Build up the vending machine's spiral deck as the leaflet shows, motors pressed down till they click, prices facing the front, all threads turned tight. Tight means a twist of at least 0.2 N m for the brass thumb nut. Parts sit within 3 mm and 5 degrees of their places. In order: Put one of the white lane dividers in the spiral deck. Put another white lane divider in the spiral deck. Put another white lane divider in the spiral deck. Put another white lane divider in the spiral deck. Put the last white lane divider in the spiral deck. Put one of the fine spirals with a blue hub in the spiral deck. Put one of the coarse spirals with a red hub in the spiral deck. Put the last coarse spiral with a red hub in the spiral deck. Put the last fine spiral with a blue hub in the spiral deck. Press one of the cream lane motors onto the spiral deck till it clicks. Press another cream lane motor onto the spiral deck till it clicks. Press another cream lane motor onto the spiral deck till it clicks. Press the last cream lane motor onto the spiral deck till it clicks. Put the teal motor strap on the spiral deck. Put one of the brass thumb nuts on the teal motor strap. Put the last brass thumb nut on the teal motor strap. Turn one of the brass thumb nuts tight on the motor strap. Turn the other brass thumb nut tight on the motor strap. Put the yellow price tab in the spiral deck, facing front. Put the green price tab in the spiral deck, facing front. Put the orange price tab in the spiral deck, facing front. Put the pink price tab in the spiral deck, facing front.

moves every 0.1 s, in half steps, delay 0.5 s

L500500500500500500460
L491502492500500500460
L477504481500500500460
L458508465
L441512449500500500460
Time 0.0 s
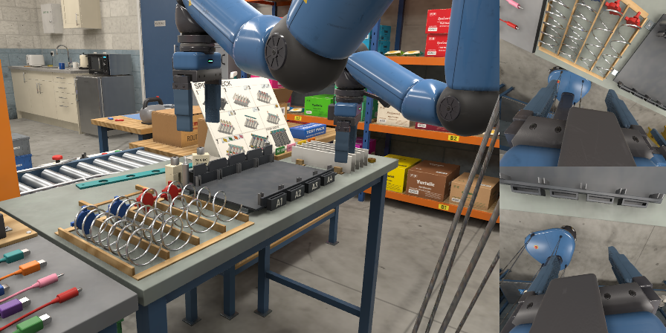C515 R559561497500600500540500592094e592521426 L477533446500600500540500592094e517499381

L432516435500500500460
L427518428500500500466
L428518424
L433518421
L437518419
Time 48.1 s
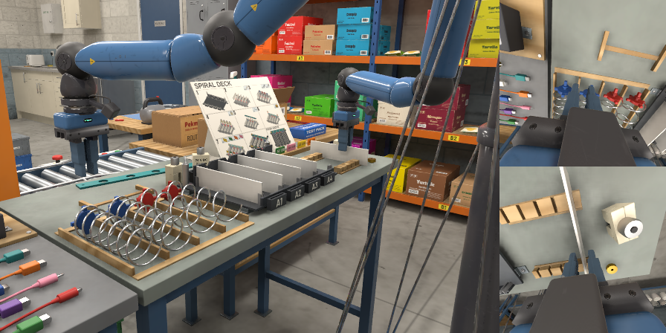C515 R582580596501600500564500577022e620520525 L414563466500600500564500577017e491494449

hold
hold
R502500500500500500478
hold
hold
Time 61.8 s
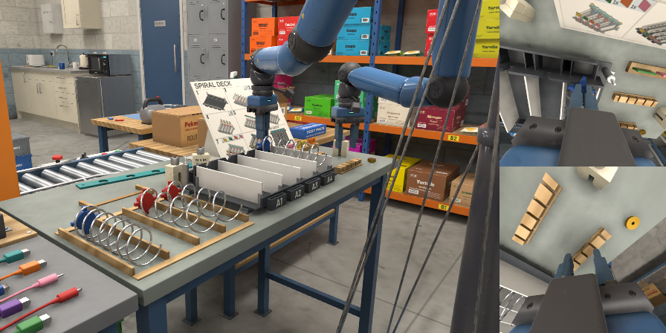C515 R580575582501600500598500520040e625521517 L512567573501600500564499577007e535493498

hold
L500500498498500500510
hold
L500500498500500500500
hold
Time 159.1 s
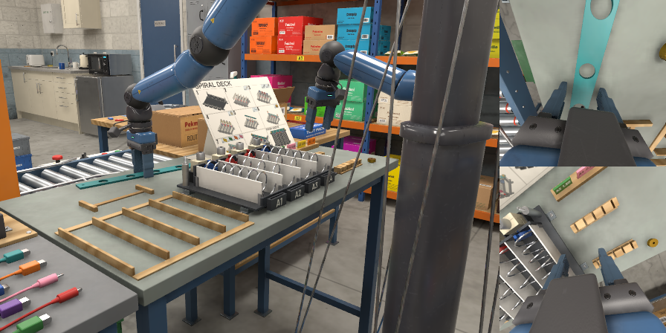C515 R555558576490597520587499549058e625520521 L422590554501600499563498422059e477496511

L502500500500500500460
L500498498500500500460
hold
L500500500500500500460
L500500500500500500490
L500496500500500500490
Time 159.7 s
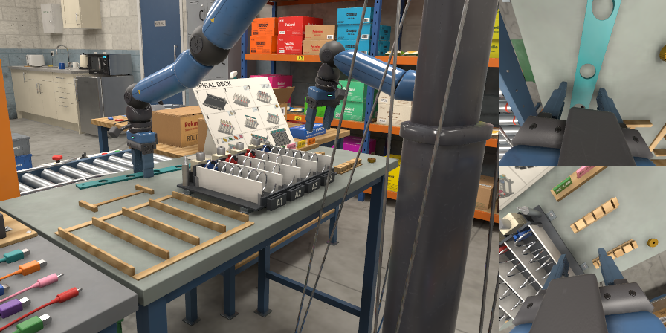C515 R555558576490597520587499549058e625520521 L422590554501600499564498423059e477496511

L500480500500500500490
L500458502
L503432496
L510412490
L528410475500498500500
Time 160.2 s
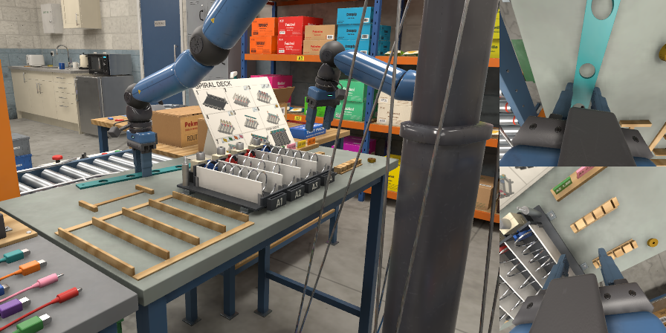C515 R555558576490597520587499549058e625520521 L422590554502600499564498423037e477496510

L545418460500496500500
L564432450500494500500
L576444449500494500500
L589458455498492498500
L599470466498492498500
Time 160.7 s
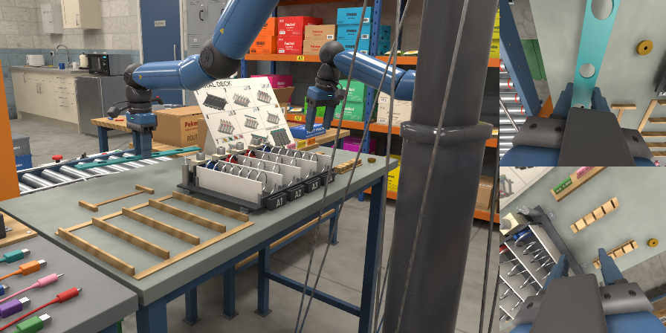C515 R555558576490597520587499549058e625520521 L424571552501600499564499423037e487505503

L606480479500492500500
L610488492500492500500
L609498508500490498500
L608506523500490498500
L600512537500492500500
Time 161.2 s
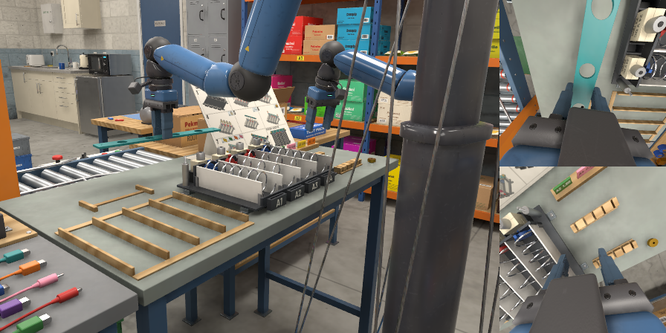C515 R555558576490597520587499549058e625520521 L446557540500600499569499428037e505516490

L594518548500492500500
L577524551500494498500
L556528544502496498500
L531526529
L512522513
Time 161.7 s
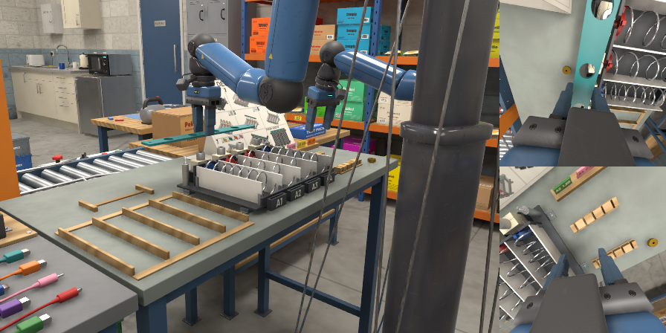C515 R555558576490597520587499549058e625520522 L475557543499600500575500433037e520520481

L504512503
hold
hold
hold
hold
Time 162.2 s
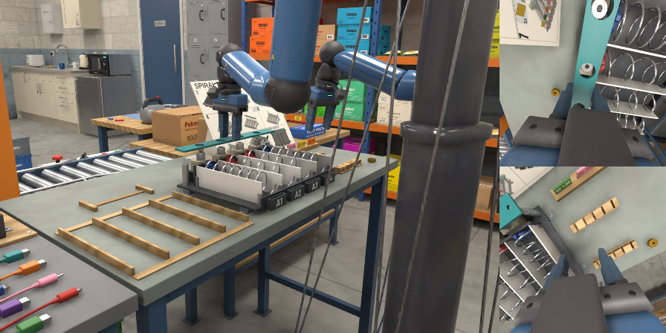C515 R555558576490597520587499549058e625520522 L488563553500600500577500436037e522520482

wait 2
L500504500498498500500
L500510502
L500512502
L500512500
L500516500
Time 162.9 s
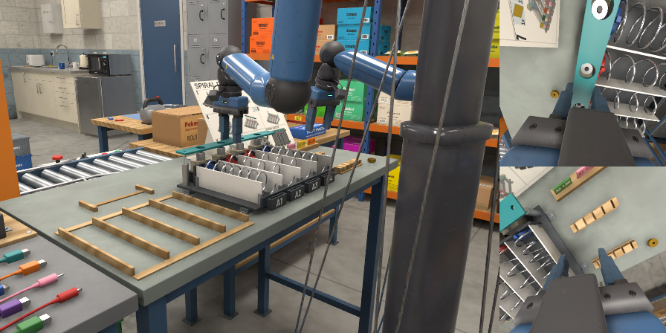C515 R555558576490597520587499549058e625520521 L488564553500600500577500436037e522520481

L500520500
L500520498
L500516500
L500508500
hold
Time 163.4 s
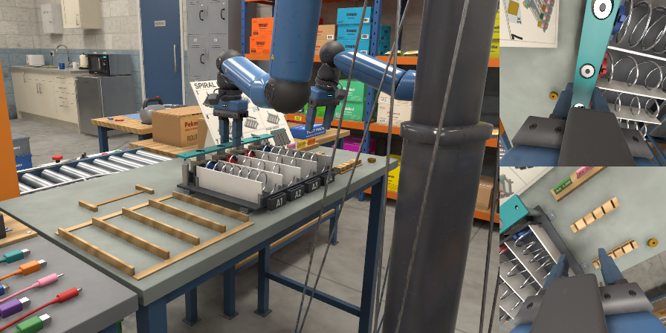C515 R555558576490597520587499549058e625520521 L488567553500600499577499437037e522520482

hold
L500502500500500500510
L500502500500500500509
hold
hold
hold
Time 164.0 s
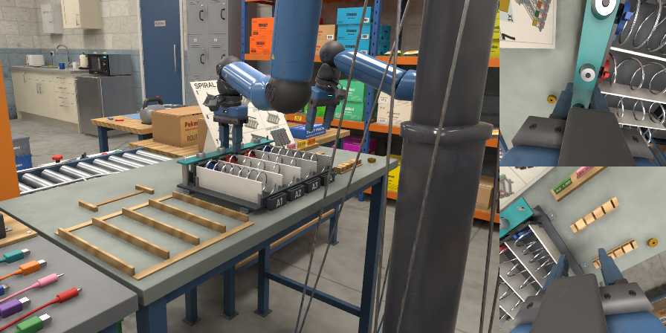C515 R555558576490597520587499549058e625520521 L488571553500600500577499437037e522520481

hold
L500488500
L500472500
L494454499500492500500
L480438496500480500500
L464440495500466500500
L451460492500454500500
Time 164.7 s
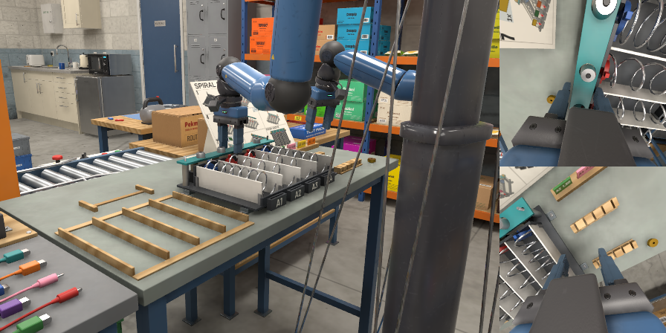C515 R555558576490597520587499549058e625520521 L488571553500600500577499437046e522520481

L443484490500444500500
L439502489498442500500
L439520489498442500500
L439536489500440502500
L441552490500444502500
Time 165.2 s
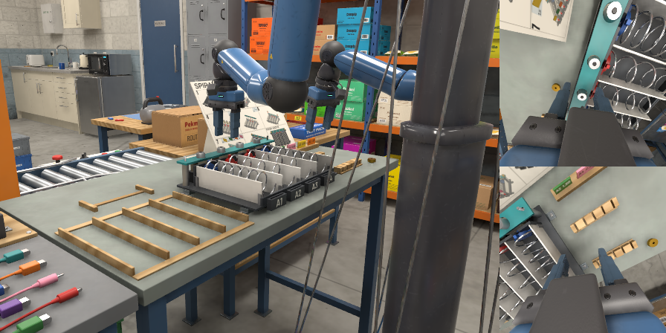C515 R555558576490597520587499549058e625520521 L482557552500600500588500453046e519519485

L447568491500448500500
L459574491500460500500
L477568495502478502500
L490552498502490502500
L498532498
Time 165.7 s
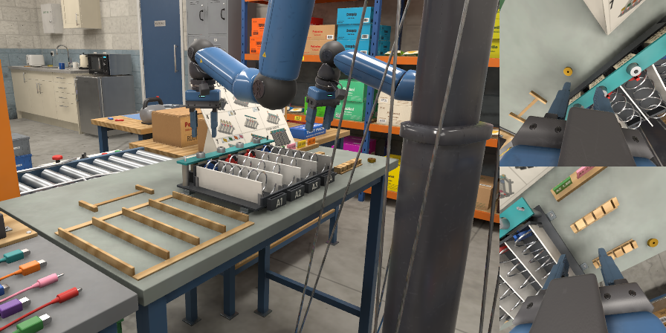C515 R555558576490597520587499549058e625520521 L466562549501600499600500506046e513518488

L500516500
hold
hold
hold
hold
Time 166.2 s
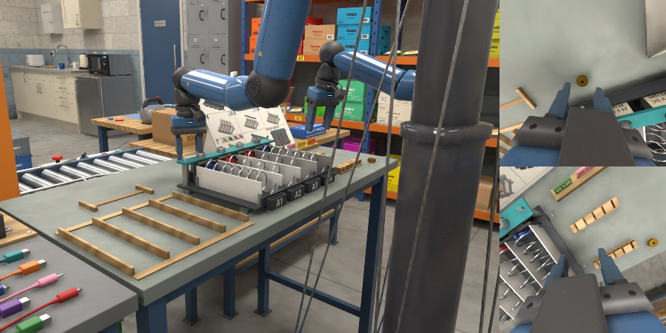C515 R555558576490597520587499549058e625520521 L458579547501600500595499532046e511518488

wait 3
L500510500
L500524500
L500532500
L500534498
L500528498
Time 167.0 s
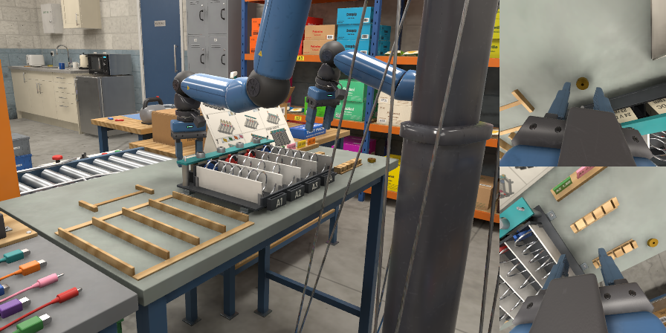C515 R555558576490597520587499549058e625520521 L458581548500600500595500532046e511518488

L500518500
L500506500
hold
hold
L500500500500500500460
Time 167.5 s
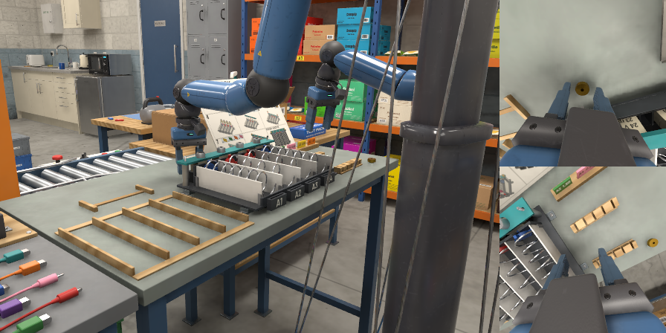C515 R555558576490597520587499549058e625520521 L458588547500600500595500532046e511518489

L500500500500500500460
L500500500500500500460
L502500500500500500463
hold
hold
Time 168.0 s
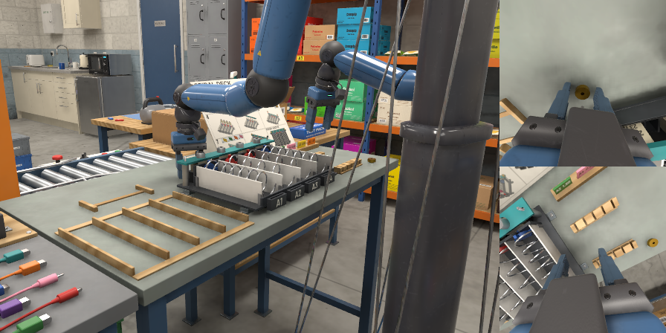C515 R555558576490597520587499549058e625520521 L458589547500600500595500532046e511518489

L500490498
L500472498
L498452500
L497436504
L485434511
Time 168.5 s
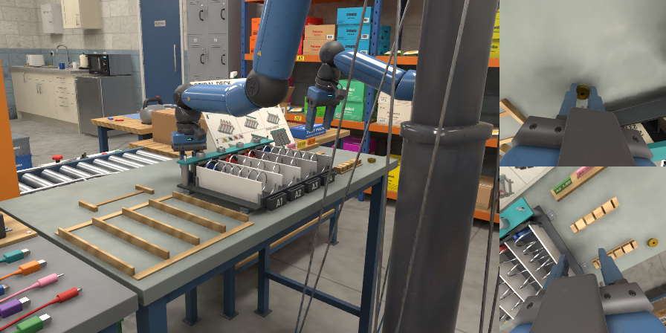C515 R555558576490597520587499549058e625520521 L458589548500600500595500532024e511518489

L466446524
L452468533
L450492534
L462506527
L479512514
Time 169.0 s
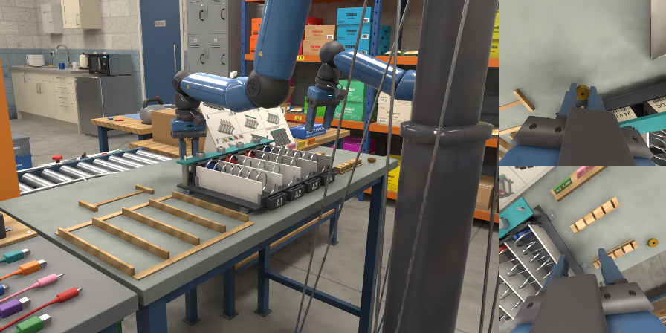C515 R555558576490597520587499549058e625520521 L457576548500600500595500532024e510518489

L493508505
hold
hold
L500500500
hold
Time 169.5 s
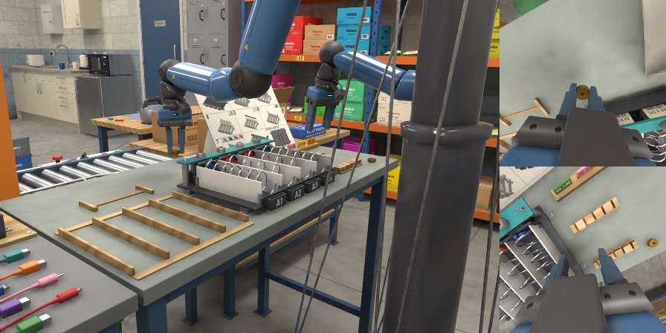C515 R555558577490598520587499549058e625520521 L446574556501600500595499532024e501513498

hold
hold
B499500504
B496501514
B492502529
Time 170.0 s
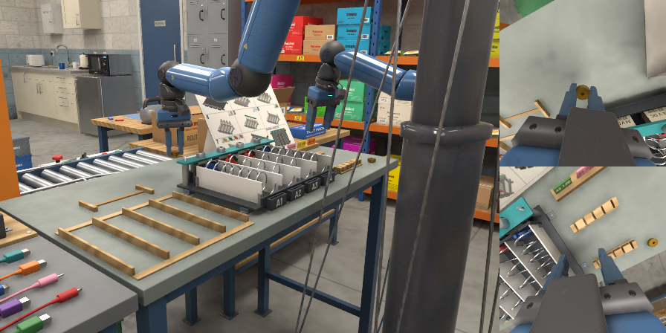C515 R555558576490597520587499549058e625520521 L446574556500600500595500532024e501513498

B487502543
B484502555
L501498494 B482502563
B480502569
B479502570
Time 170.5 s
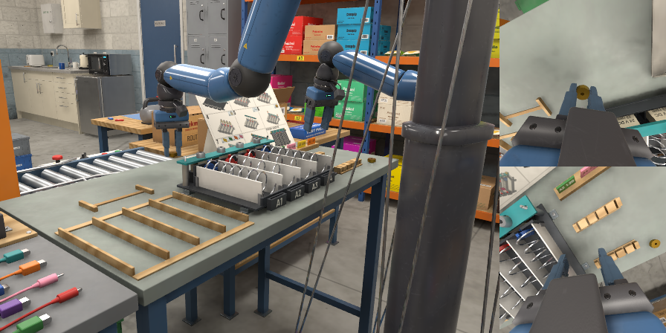C515 R551558574489598519585500553058e624520522 L443575549500600500593500536024e501513493

B480502569
B483502564
B485502556
B488502544
B491501531
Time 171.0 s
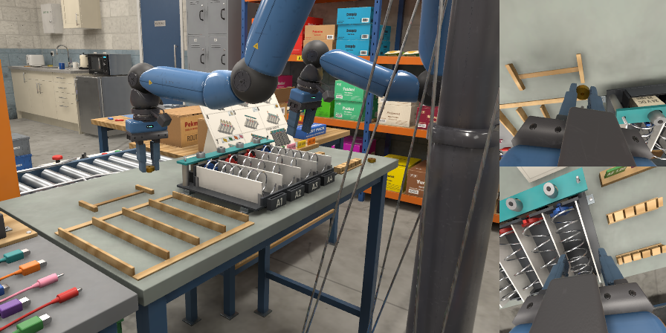C515 R535558554485597516570499572058e618520521 L436575503500600500582499557024e505513464

B496501516
L499500504498500500500
L499500504
hold
hold
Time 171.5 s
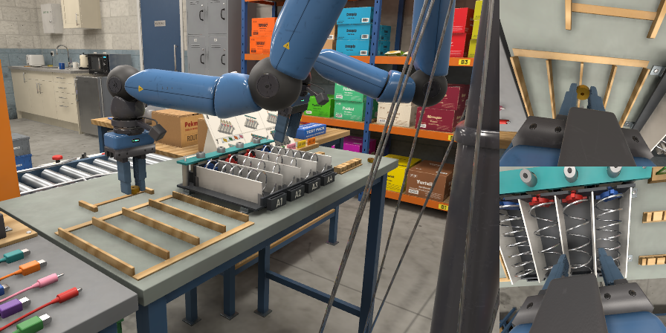C515 R525558536482597513555499584058e613520520 L437575467500600501570499572024e513513442

hold
R504498501500500500488
R513502515
R524506532498498498500
R540512551497496495500
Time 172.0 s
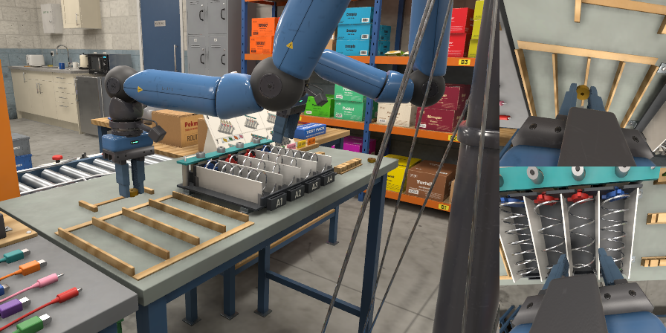C515 R524558536482598512554499584058e612520520 L437575467501600499569500572024e513513442

R555516567497494495500
R566518573499494496500
R573518572497494493500
R575518571497494493500
R577518571499494494500
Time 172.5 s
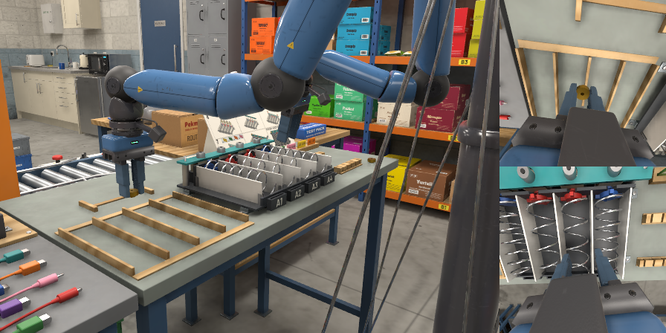C515 R529560542483598511553499585046e615520518 L437575466501600500569500572024e513513441

R581520570499494494500
R584520569497494493500
R585520565497494493500
R587520563500494492500
R590520560500494492500
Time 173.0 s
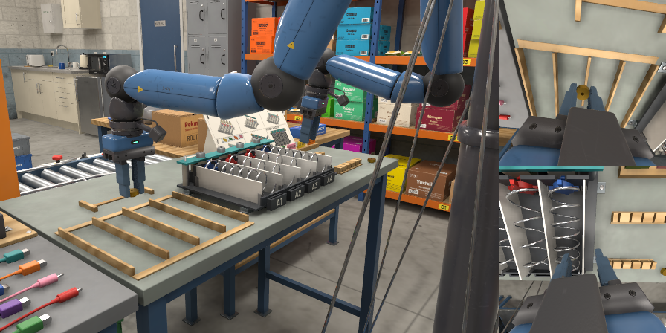C515 R549565562487599507547500588046e620519510 L438575466500600500569500572024e513513441

R590520556498494491500
R593522554498494491500
R593522552498494491500
R594522548498494491500
R593522544499494494500
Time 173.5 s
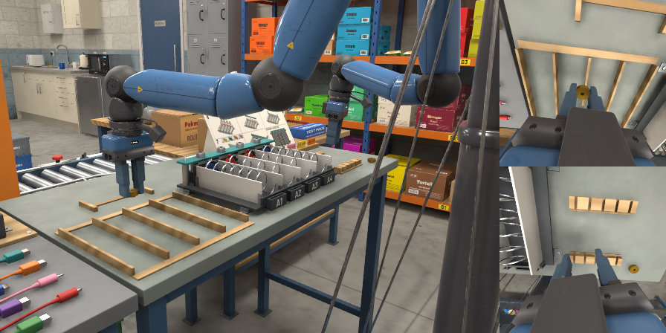C515 R572570580492600504542500591046e613519506 L437575466500600500569500572024e513513441

R581522533499494494500
R565520524499496494500
R538516514
R517512506
R506508501500498498500
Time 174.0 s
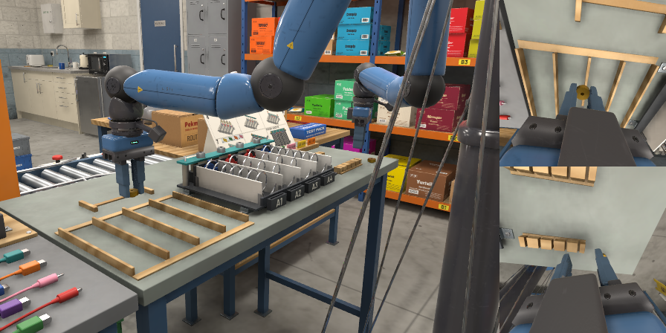C515 R597576593497600501537500593046e607520513 L437575467501600500569500572024e513513441

hold
hold
hold
hold
hold
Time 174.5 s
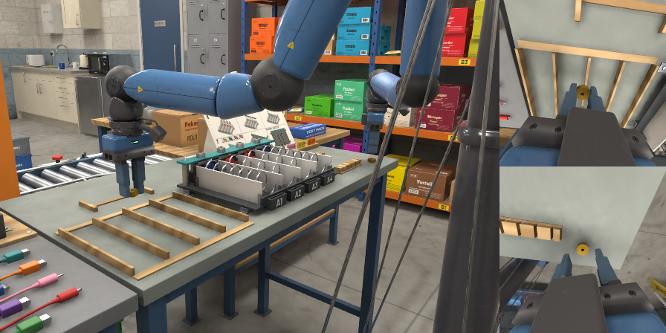C515 R607581596500600500534500594046e606521516 L437575466500600500569500572024e513513441

hold
R498510500
R498524500500502500500
R498532500
R498534502
R498528502
R500518500
hold
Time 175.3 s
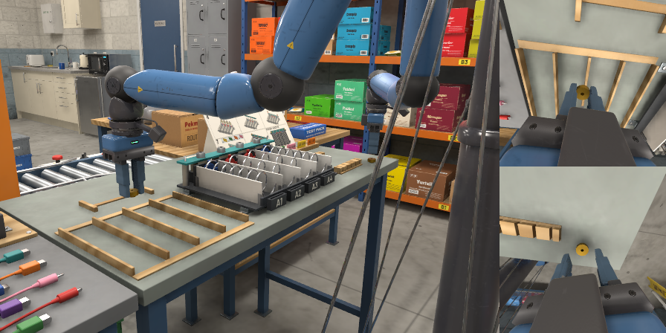C515 R607582596500600501534499594046e606521516 L437575466500600500569500572024e513513441

hold
hold
R500500500
R500500500498500500460
R500500500498500500460
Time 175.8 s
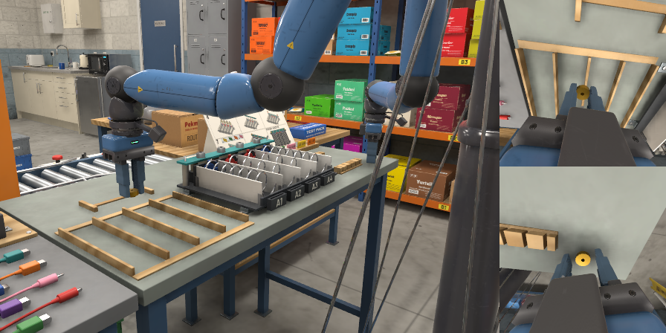C515 R606590596500600500535499594046e606521517 L437575467500600500569500572024e513513441

R500500500500500500460
hold
hold
R500498500500500500468
hold
hold
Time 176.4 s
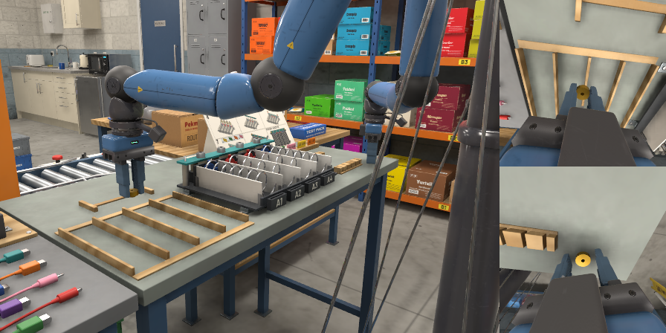C515 R606590596501600500535500594046e606521517 L437575466500600500569500572024e513513441

R500496500 L502498502500498500500
R500480500 L507492514500488500500
R500462500 L512486529500476500500
R500452500 L520478549500462500500
R496452499500496502500 L527472565500448500500
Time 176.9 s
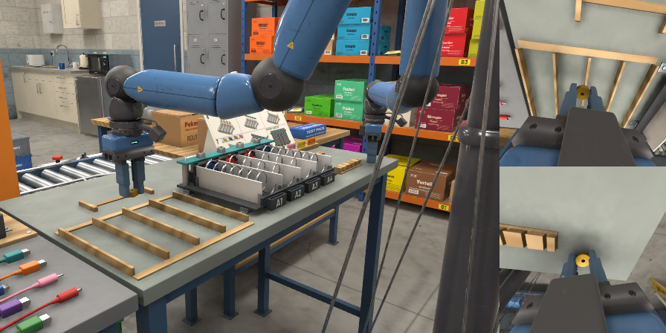C515 R606589596501600500535500594025e606521517 L437575466500600500569500572024e513513441

R480462498500484502500 L532468572500440500500
R460472496500468500500 L533466576502438500500
R442476494500454500500 L531468578502438500500
R428474493500444500500 L531468578500436498500
R422474492500440500500 L533468576500436498500
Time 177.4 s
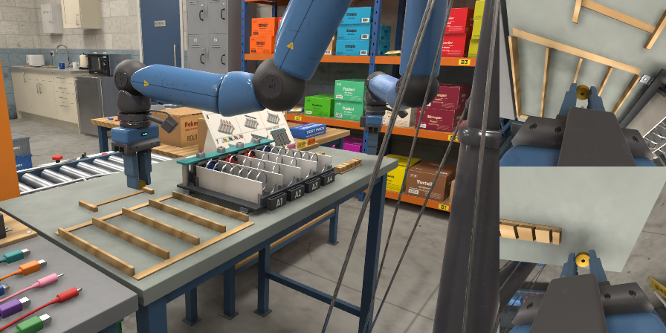C515 R606580596500600500534500594025e606521516 L442570477500600499546500589024e515513445

R422474492498438502500 L533468576502436500500
R422474494500438502500 L533470576502436500500
R420476493500438502500 L531472574500438500500
R420478491500438500500 L527480565500446500500
R420478491500438500500 L522488552502456500500
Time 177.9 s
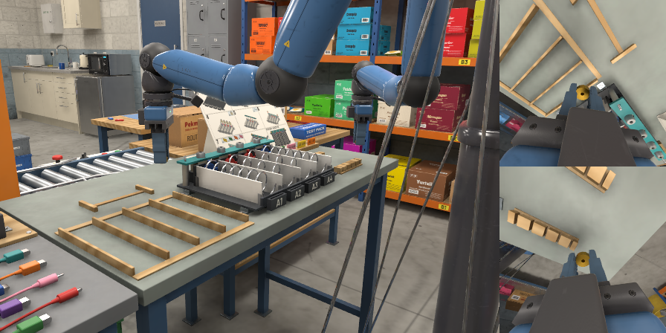C515 R590572595501600501491500600025e607521517 L451561498501600500488500599024e515512452

R420478491500438502500 L512498531502474498500
R422478492500438502500 L506506511500488498500
R422478492500438500500 L502506502
R420478491498438500500
R420480491498438502500
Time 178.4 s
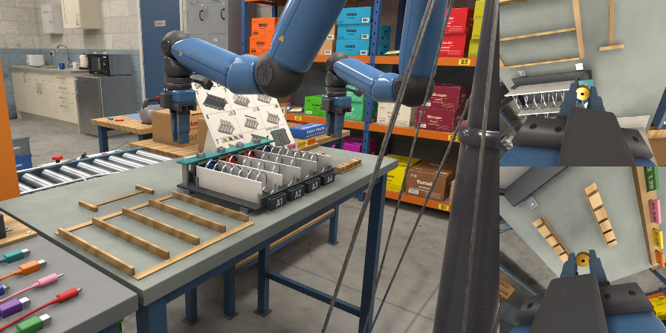C515 R568566593501600501436500577025e605521523 L459555516500600500440500580024e515509461

R422480492500438502500
R422480492500438502500
R422482492500438500500
R422484492500438500500
R424484492500440502500
